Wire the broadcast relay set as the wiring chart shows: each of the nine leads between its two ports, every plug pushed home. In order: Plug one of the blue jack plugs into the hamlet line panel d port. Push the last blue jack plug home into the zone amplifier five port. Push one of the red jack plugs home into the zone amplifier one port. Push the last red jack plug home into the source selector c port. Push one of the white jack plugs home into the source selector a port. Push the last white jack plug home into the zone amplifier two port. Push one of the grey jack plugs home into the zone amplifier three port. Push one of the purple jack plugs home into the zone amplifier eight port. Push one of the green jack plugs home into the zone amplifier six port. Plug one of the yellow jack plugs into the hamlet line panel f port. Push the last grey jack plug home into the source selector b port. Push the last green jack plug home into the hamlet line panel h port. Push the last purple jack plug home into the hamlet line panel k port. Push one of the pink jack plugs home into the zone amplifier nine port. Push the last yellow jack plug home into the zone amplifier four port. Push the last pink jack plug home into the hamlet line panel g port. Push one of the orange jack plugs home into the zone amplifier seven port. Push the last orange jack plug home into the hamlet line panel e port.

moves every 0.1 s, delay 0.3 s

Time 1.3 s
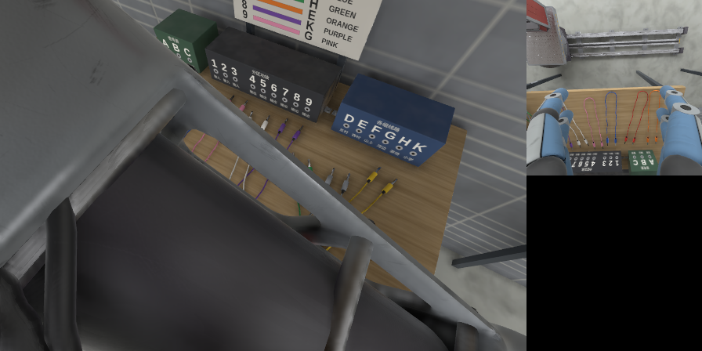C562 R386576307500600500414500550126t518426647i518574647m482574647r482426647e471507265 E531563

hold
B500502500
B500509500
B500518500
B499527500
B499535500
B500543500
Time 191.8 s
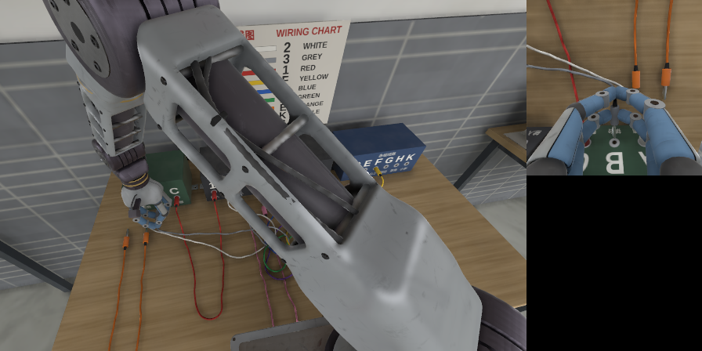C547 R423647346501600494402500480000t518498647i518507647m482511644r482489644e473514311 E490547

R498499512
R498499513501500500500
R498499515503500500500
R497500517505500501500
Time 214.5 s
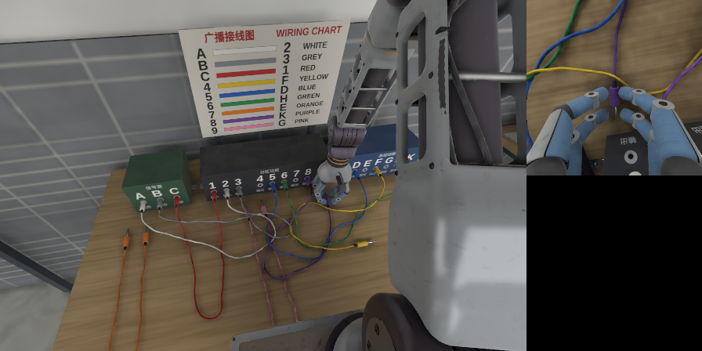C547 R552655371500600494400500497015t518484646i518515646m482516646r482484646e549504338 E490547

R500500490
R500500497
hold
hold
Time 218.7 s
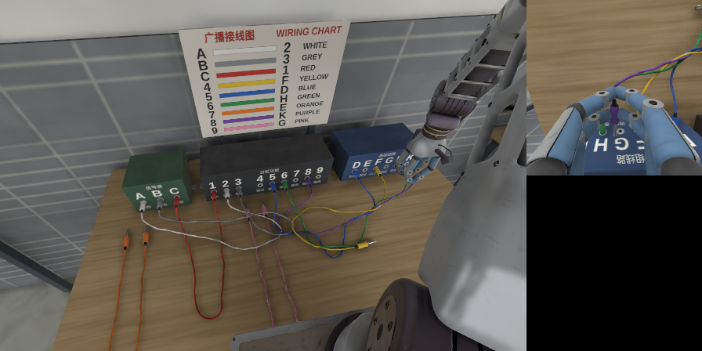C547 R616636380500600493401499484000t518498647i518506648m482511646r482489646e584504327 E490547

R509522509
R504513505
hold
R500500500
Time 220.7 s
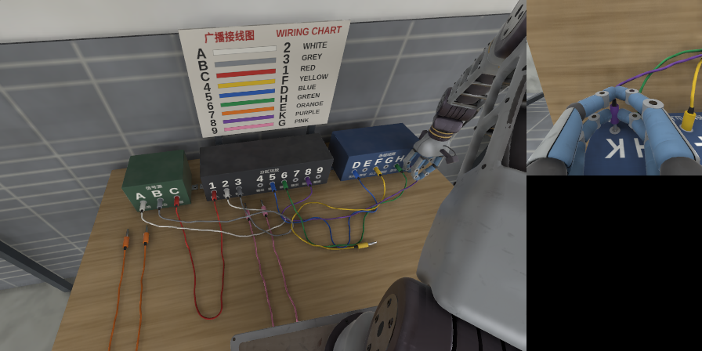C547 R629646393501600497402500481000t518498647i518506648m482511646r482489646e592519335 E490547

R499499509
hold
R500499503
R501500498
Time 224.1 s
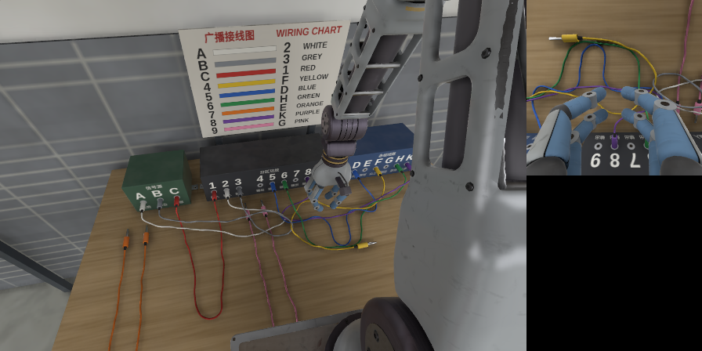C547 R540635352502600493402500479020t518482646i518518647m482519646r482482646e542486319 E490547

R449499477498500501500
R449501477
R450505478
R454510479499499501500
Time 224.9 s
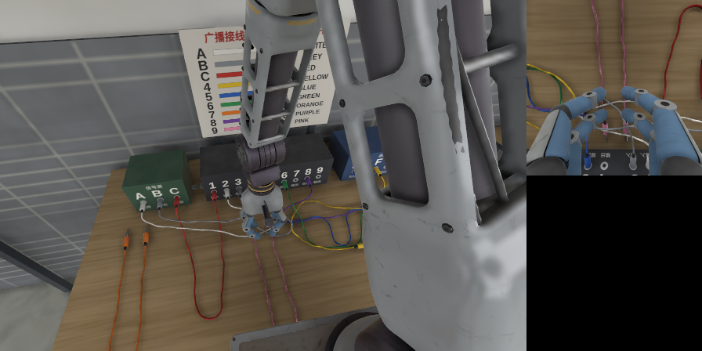C547 R498638332503600491402501478020t518482646i518518647m482519646r482482646e514486310 E490547

hold
R500501501
R500502501i500498500m500499500r500501500
R500508501500501500500t500501500i500497499m500498499r500502499
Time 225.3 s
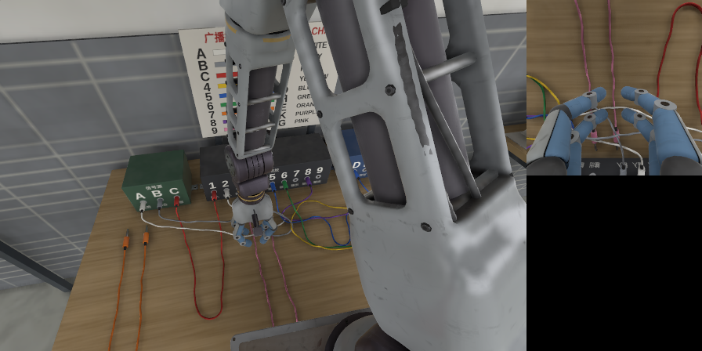C547 R494642330502600491402500478020t518482646i518518647m482519646r482482646e508489312 E490547

R501515500500502500500t500508498i500487496m500488496r500512496
R501520500499503500500t500502500i500499500m500498500r500501500
R501522501500503500500t500504499i500493498m500493498r500507498
R500520501500503500500t500498501i500506502m500504502r500495502
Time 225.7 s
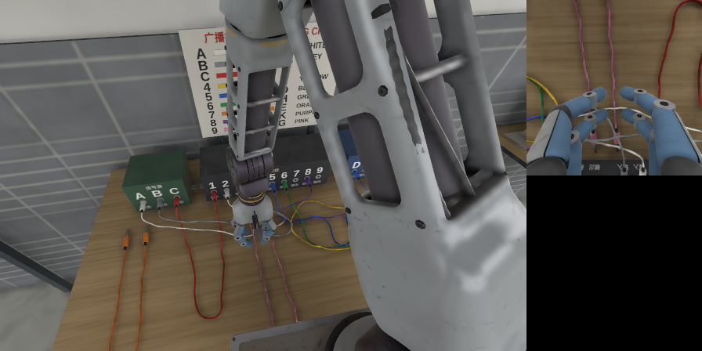C547 R494645331502600491402500479018t518482646i518516646m482517646r482483646e507490314 E490547

R500517501500502499500
R500514501t500498501
R499511500r500498501
R500506499
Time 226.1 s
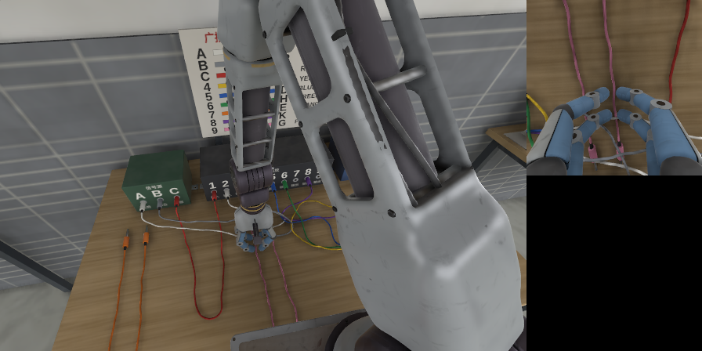C547 R494653331502599490401500483010t518486646i518512645m482513645r482487645e504497320 E490547

Rt500503500i500497500m500500501r500501501
Rt500504500i500496500m500499501r500502501
Rt500504500i500496500
Rt500504500i500496500
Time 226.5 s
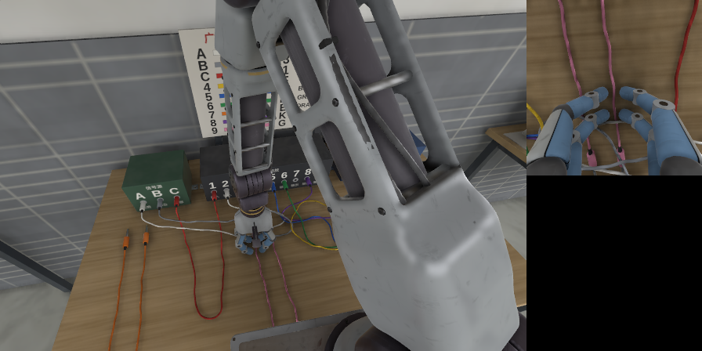C547 R494656331502600491401501484016t518484646i518516646m482514645r482485645e502500323 E490547

Rt500504500i500496500m500498501
Rt500504500i500496500r500502501
R500506500t500504500i500495500m500503501r500498501
Rt500504500i500495500
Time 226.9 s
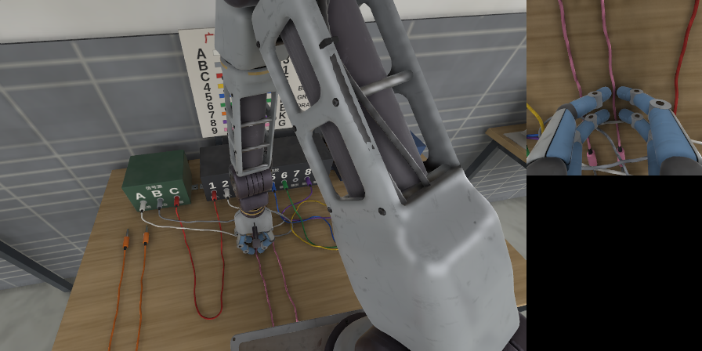C547 R494656331502600491401501484006t518489646i518511646m482514645r482485645e502500322 E490547

Rt499500500i500499500m500502501r500499501
Rt500507496i500489494m500490497r500510497
Rt500518490i500474484m500475489r500525489
Rt500527482i500462472m500462477r500538477
Rt500528482i500462471m500468479r500532479
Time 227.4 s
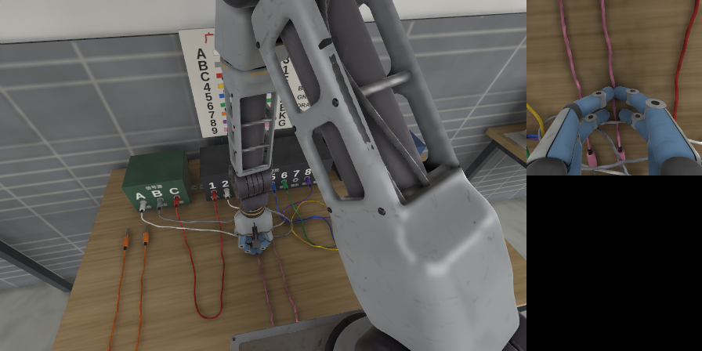C547 R494656331502600491401501484000t518493647i518507647m482514645r482485645e502500323 E490547

Rt500528481i500462470m500470479
R498500495t500527482i500462471r500530480
R495496487500500499500
R492494479499500498500
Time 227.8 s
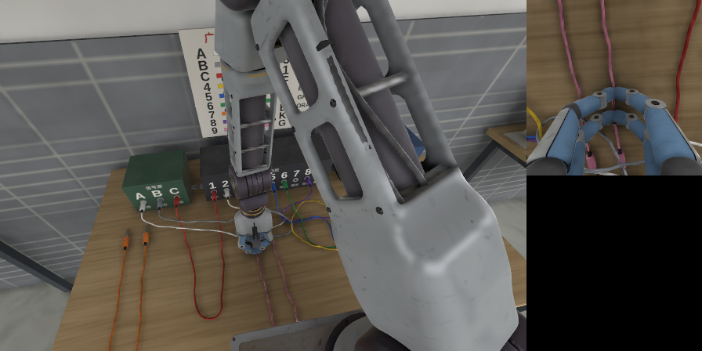C547 R494657331502599490401501483000t518496645i518505645m482504642r482494642e502501323 E490547

R490495477498499498500r500531479
R490498477497499498500
R490499477497499498500t500497502i500502502m500509505r500491505
R493500485t500501502i500498502
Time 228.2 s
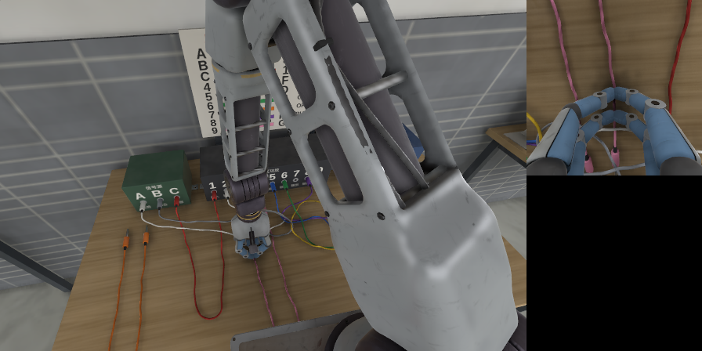C547 R492655326504599490401502483000t518496645i518505645m482505642r482494642e499499320 E490547

hold
R500500500t500505500i500495500
R500500500t500505499i500494498m500499500r500501500
R500500500t500503498i500496498
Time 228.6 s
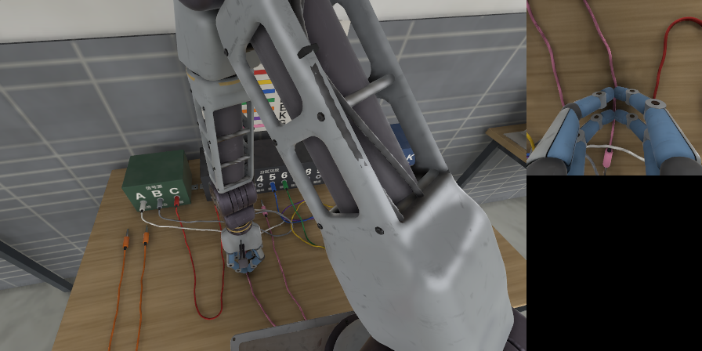C547 R488655317507599487402504482000t518494647i518507647m482508645r482491645e494499315 E490547

Rt500496499i500502499m500501500r500500499
R500499505501502500500t500491499i500508499m500504500r500497500
R499500513503504501500t500490499i500509499r500496500
R498500518505506502500
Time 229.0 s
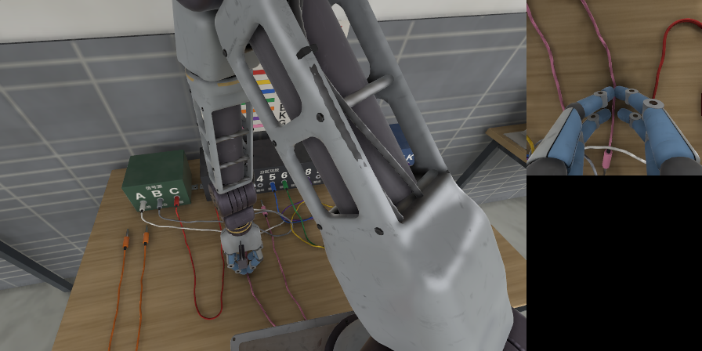C547 R488655317506599487402504482000t518495648i518507648m482512647r482487647e494499315 E490547

R499501520505507503500
R499501520505507502500
R499501517504506502500
R499503511503503501500
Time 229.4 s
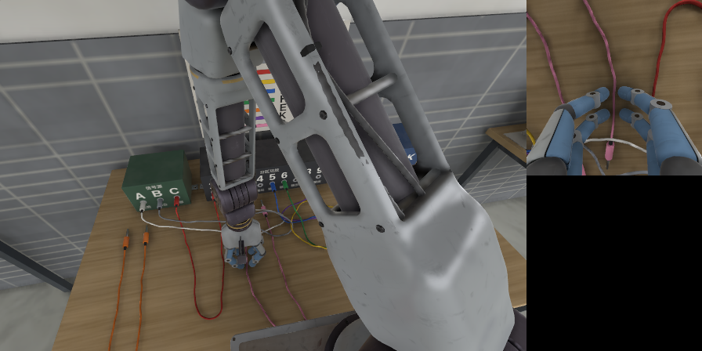C547 R488655322504599490401503487014t518485647i518514647m482515647r482485646e495499316 E490547

R500508505
R499508500
Rt500502500i500497500m500499501r500502501
R500506500t500505500i500495500m500497501r500503501
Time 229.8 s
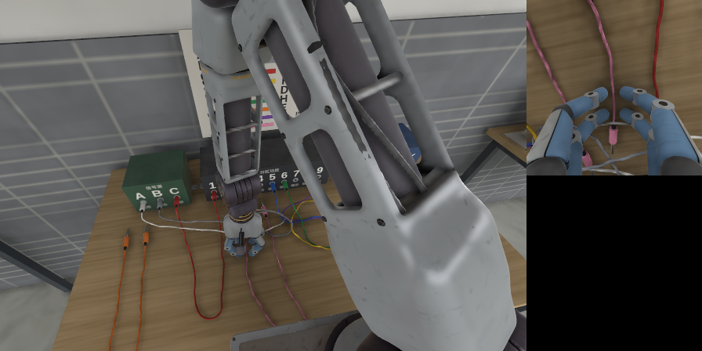C547 R487655329501600496400501496016t518484646i518516647m482516647r482484646e497499318 E490547

hold
Rt500505500i500495500m500497501r500504501
Rt500505500i500495500m500496501
Ri500495500
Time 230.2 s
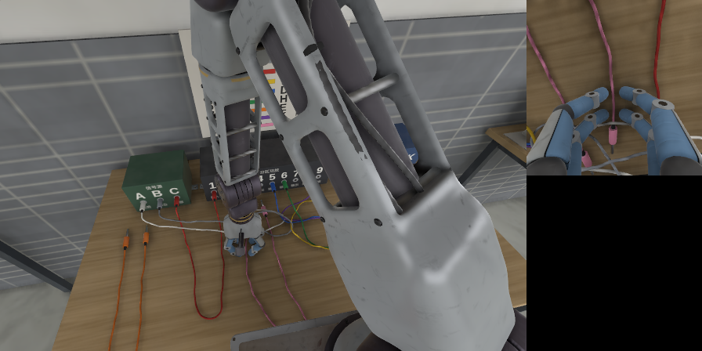C547 R487656329501600497400501495013t518486646i518515647m482515646r482484646e497500319 E490547

Rt500505500i500495500m500496500r500505500
Rt500504500i500495500m500495500
Rt500505500i500496500r500505500
Rt500505500i500494499m500496500
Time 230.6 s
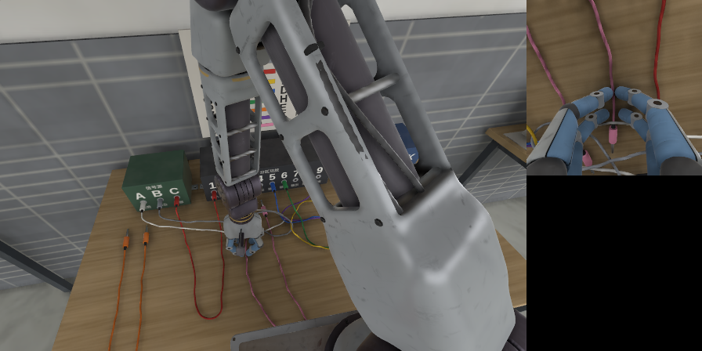C547 R487656329501600497400501496001t518492646i518509647m482514646r482484647e497500318 E490547

R499506497t500506499i500493499m500496500r500505500
R497503489499501499500m500496500r500504500
R494501479500502499500t501506499m500496500r500505500
R492501471501503499500m500496500r500504500
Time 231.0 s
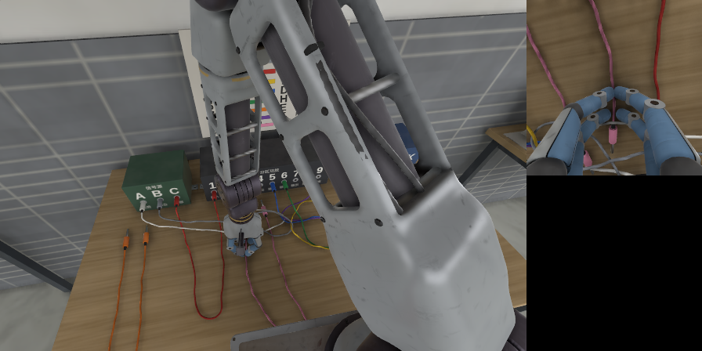C547 R487656329501600497400501496000t518494647i518507647m482510646r482487646e497500318 E490547

R492501468501505500500m500495500r500505500
R491502466501505500500m500495500r500506500
R491502466501505500500m500494499r500506499
R490502466501505500500r500508499
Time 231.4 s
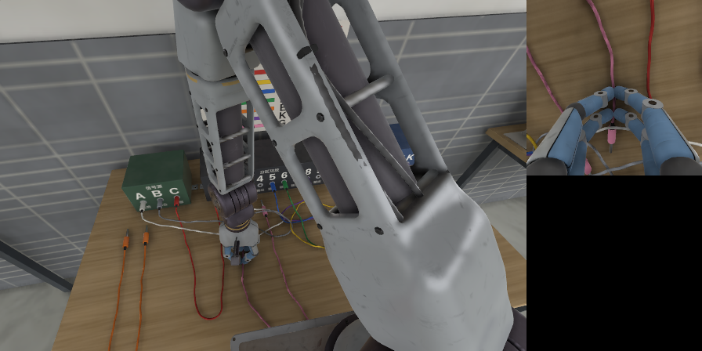C547 R485655322502600497400502498000t518495649i518506648m482506647r482491647e493499314 E490547

R491502468500505500500t501513494i500484492m500486493r500515493
R492502473499504500500t501525486i500468480m500470481r500531481
R494502480499503501500t501534476i500456465m500457465r500542466
R497502489499502501500t501535475i500454463m500456464r500543464
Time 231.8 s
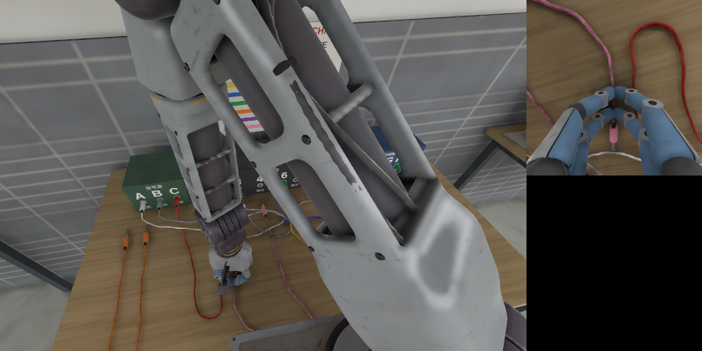C547 R481655308502600499400502506000t518495649i518506648m482505648r482492648e485498305 E490547

hold
hold
Rr500543465
hold
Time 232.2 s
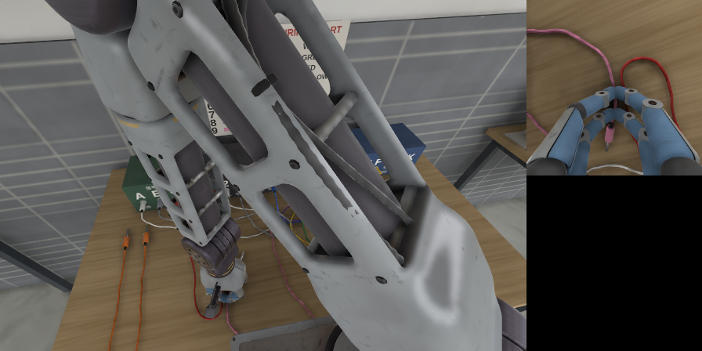C547 R479655300501600499401501511000t518497648i518506648m482504647r482495647e481498299 E490547

Rt500532477i500456465m500458466r500542467
R500501499t500520486i500469479m500471480r500529480
R500500499t500500496i500494494m500496495r500505495
R500499499t500488499i500509499m500511499r500491499
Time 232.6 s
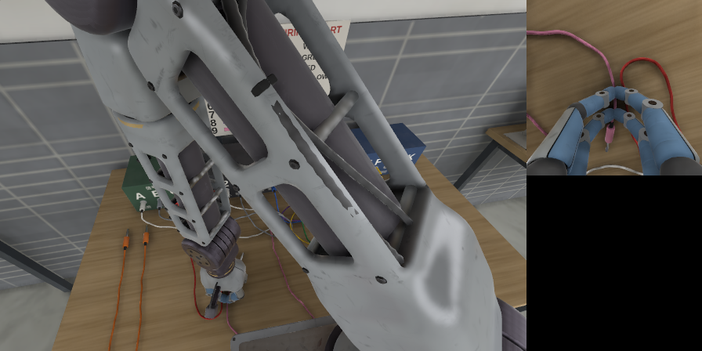C547 R479655300501600498401501511000t518497648i518506648m482504647r482494647e481498299 E490547

R501495501t501500500i500500499m500501500r500501500
R501487504501501500500t500499501i500503501m500503501r500499501
R502481508501504499500t500498501i500503501m500503501r500497501
R504480514500509499500t500492500i500507501m500507500r500493500
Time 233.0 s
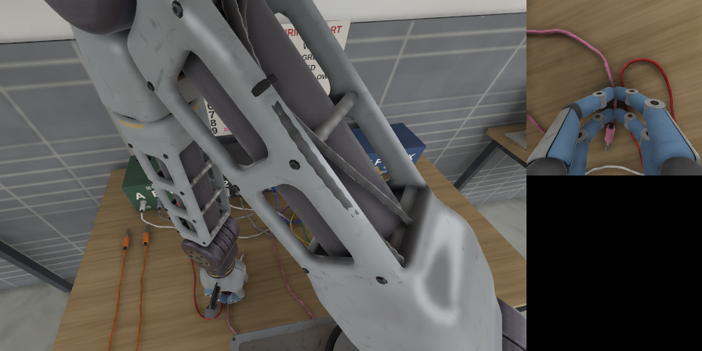C547 R479655300501600498401501511000t518493646i518506646m482506646r482493646e481498299 E490547

R505482519499512500500t500489500i500510500m500510500r500489500
R504486518498511501500t500489500i500512500m500511500r500488500
R502491513499507501500t500491500i500510500m500510500r500490500
R501496506i500507500
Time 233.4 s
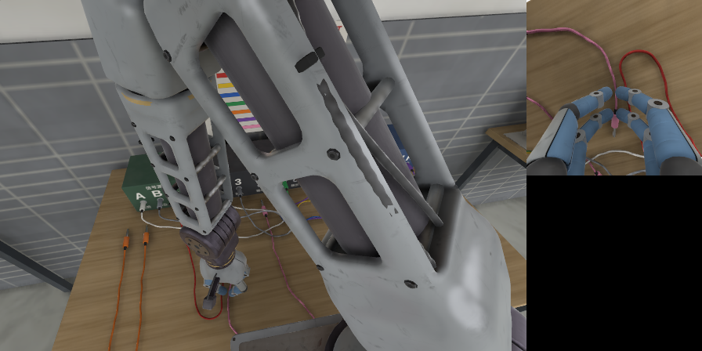C547 R480649303502600499402502517007t518488647i518511647m482511647r482489647e488492297 E490547

R501499502500501500500
hold
hold
R500508500500499499500t500504500i500497500m500497500r500503500
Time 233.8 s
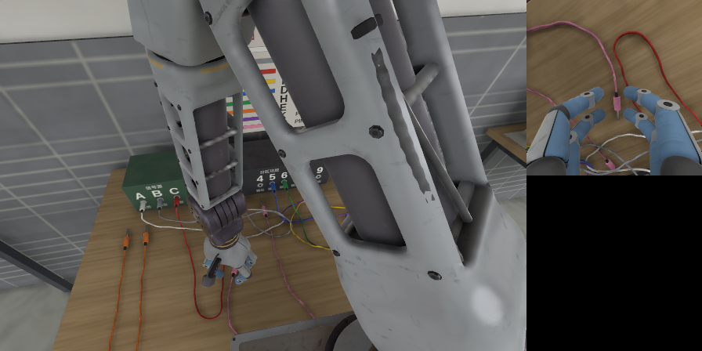C547 R481644309501600498404501528030t518477647i518522647m482522647r482477647e494488299 E490547

R500517501501498499500t500504499i500496499m500496499r500505499
R499522502501497499500t500513496i500483494m500483494r500518494
R500522501500497500500t500502500i500498500m500498500r500502500
R500521502500497500500t500505498i500493498m500493498r500507498
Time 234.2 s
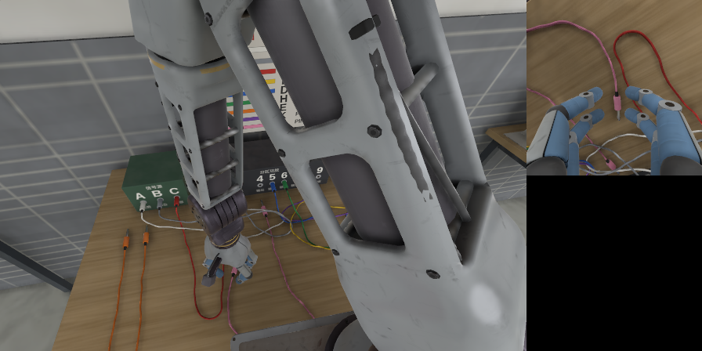C547 R481645309501600497404502528031t518477647i518524647m482524647r482477647e493489300 E490547

R500517502500498500500t500496502i500506503m500506503r500494503
R500510501t500497501
Rr500495502
Rt500501501i500501502m500502502r500500502
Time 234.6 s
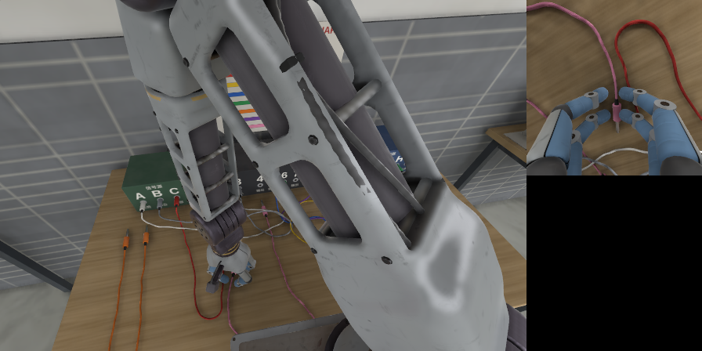C547 R481655310502600498403503524016t518484646i518515645m482515645r482485645e486497306 E490547

Rt500502501i500499502m500500502r500502502
Rt500503501m500499502
Rt500504500i500497501r500503501
Rt500505500m500503501r500504500
Rt500505500i500496500r500499500
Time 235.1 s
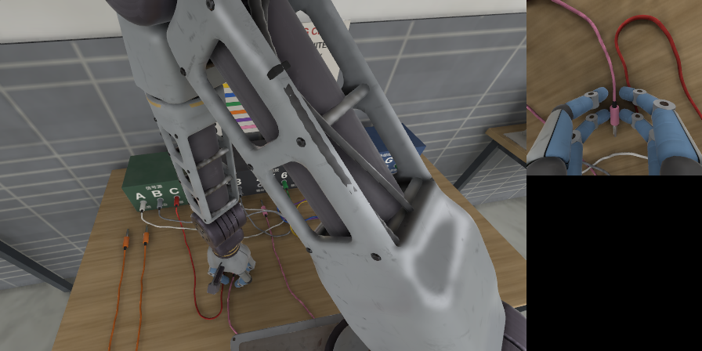C547 R481656310502600498403502523015t518484646i518515646m482515645r482486646e485499307 E490547

Rt500504500i500496500
Rt500505500i500496500r500499500
hold
Rt500505500i500496501r500499501
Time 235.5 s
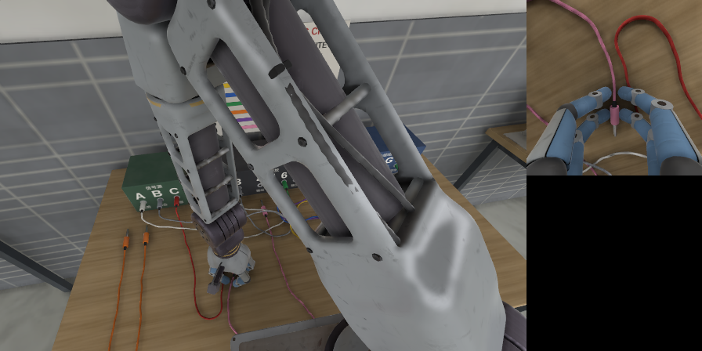C547 R481656310502600499403502524008t518490646i518513646m482514646r482486646e485499306 E490547

Ri500496501
Rt500505500
Rt500506500i500495500
Ri500494500
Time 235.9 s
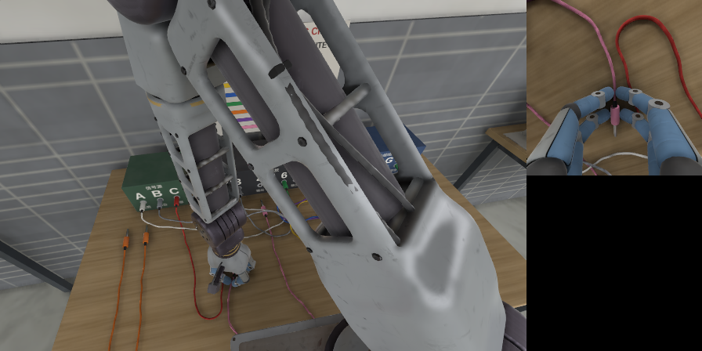C547 R481656310502600498403503523001t518493647i518510646m482515646r482486646e485499307 E490547

Rt500506499
Ri500493499
Rt500510495i500490495m500493497r500508497
Rt500522488i500473484m500476489r500525488
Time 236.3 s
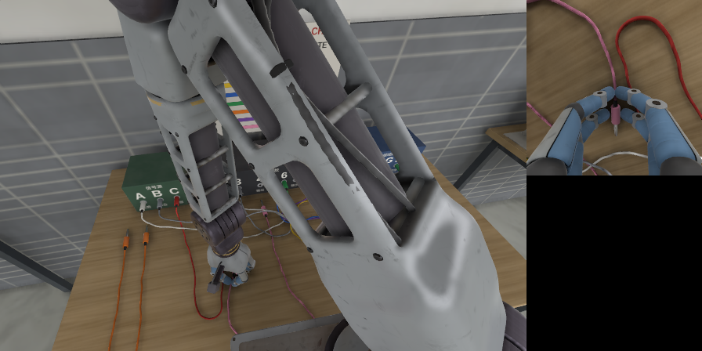C547 R481656310503600498403503523000t518494648i518509648m482517646r482485647e486498306 E490547

Rt500532479i500460471m500462478r500538476
Rt500534476i500456465m500461474r500539472
Ri500457467
Rm500463475r500538473
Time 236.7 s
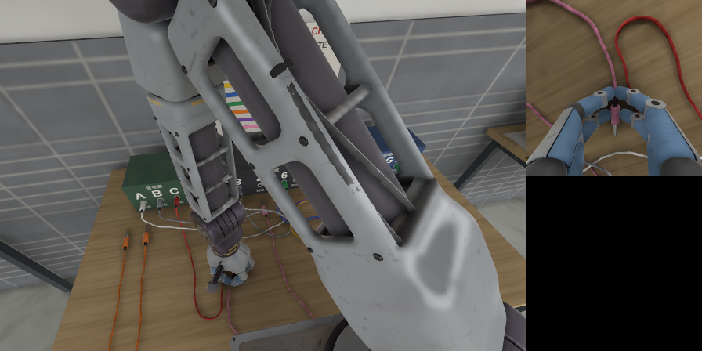C547 R481656310503600498403503523000t518495648i518508647m482513645r482489645e486498306 E490547

Rt500531478
hold
hold
hold
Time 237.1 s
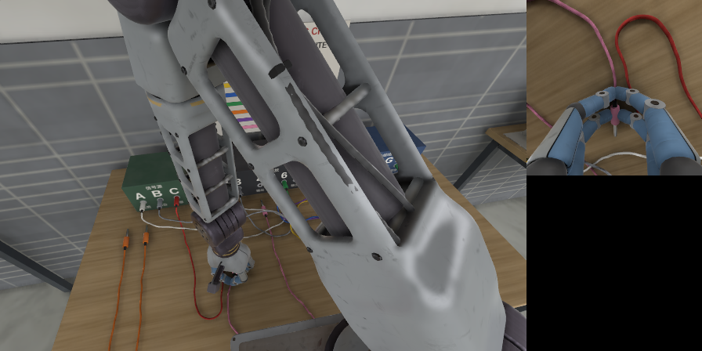C547 R481656310502600498403503523000t518498647i518507646m482511644r482490645e485499307 E490547

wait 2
R502493500
R503478502
R506461504
R510454508500499500500
R521462517500497500500
R532477526499494500500
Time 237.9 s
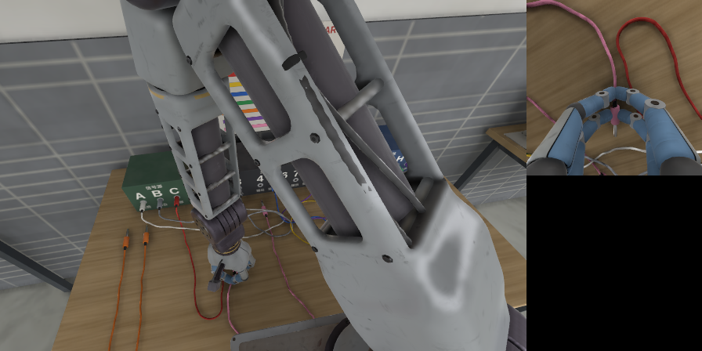C547 R482652310502600498403503523000t518497647i518506646m482511644r482490645e489495304 E490547

R540489533499493500500
R542496535499492500500
R543500535499492500500
R543501535499492500500
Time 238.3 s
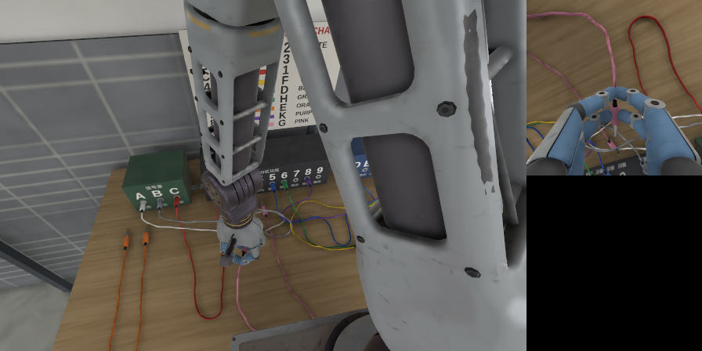C547 R490636317502600497402502519000t518497647i518506646m482511644r482490645e506483299 E490547

R543501535500492500500
R543501536500491500500
R543500536499491499500
R543500536499492499500
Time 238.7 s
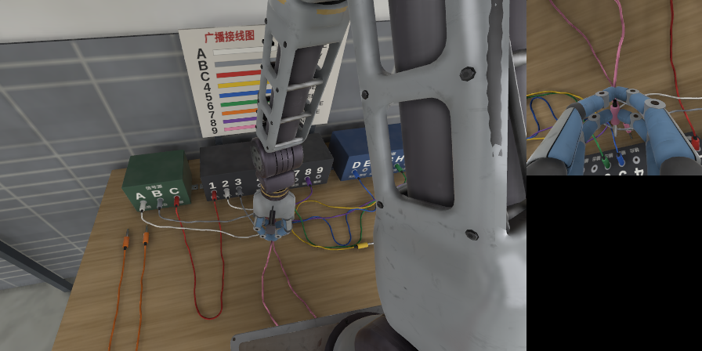C547 R508635332501600496400501507000t518497647i518506646m482511644r482490645e520482308 E490547

R543501535500492500500
R543501535500492500500
R540504535499492500500
R536507533499492499500
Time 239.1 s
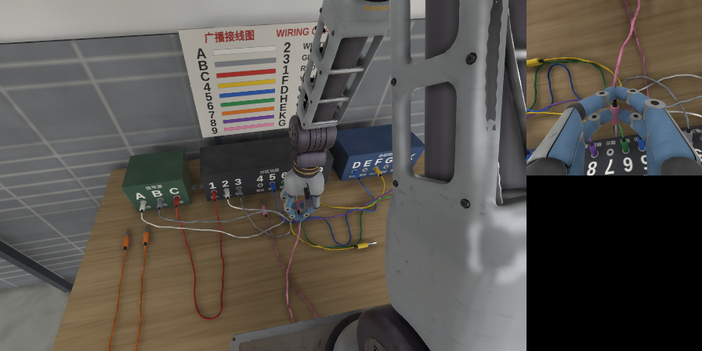C547 R526635347501600494400501495000t518497647i518506646m482511644r482490645e533485316 E490547

R527514528500495499500
R518520522
R510523517
R505520512
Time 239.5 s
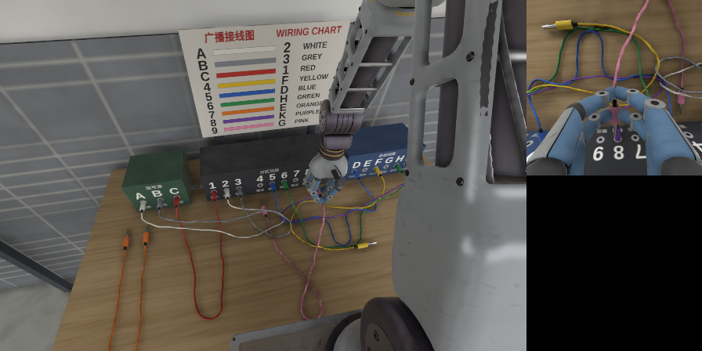C547 R543637362501600493401500483000t518497647i518506646m482511644r482490645e543490323 E490547

R502512507
hold
hold
R500500499
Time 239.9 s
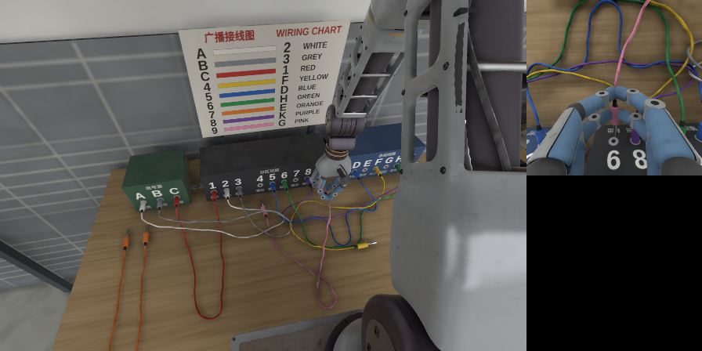C547 R549646369501600493402500481000t518497647i518506646m482511644r482490645e547498332 E490547

hold
hold
hold
R501501500503500501500
